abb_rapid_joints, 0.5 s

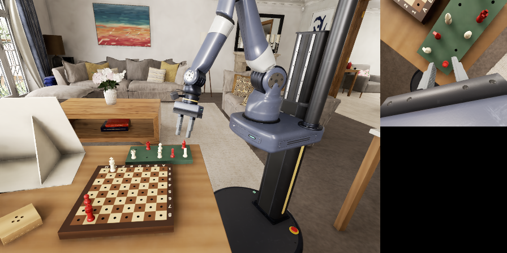R joints 14 35 118 51 20 -97, 425 -30 866, 28 21 -94, 58 -81 0, 36. Torso joints 520. Base. Camera 683 601 1182, -38 -84 -39, -92 40 4
MoveAbsJ [14.2,35.4,117.9,50.8,20.4,-96.9], vmax, fine, tool0;
g_MoveTo 36.4;
Set_torso [520.3];
Set_base [0.0,0.0,0.0];

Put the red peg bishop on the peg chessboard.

MoveAbsJ [14.1,36.4,118.4,52.6,19.3,-98.9], vmax, fine, tool0;
Set_base [0.0,-0.2,0.0];
